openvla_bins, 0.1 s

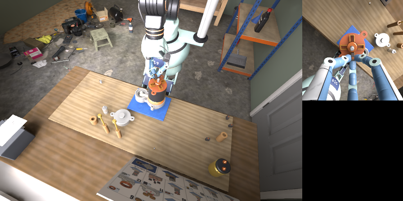R 17 -109 597, 2 70 71, -99 -7 10, 4, tips 0 -11 146, 10 7 146, -6 3 144. Base. Camera 1438, 4 -57 -82

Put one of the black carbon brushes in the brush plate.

128 129 129 128 128 128 0 128 128 128 128 128 128 128 128 128 128 128 128
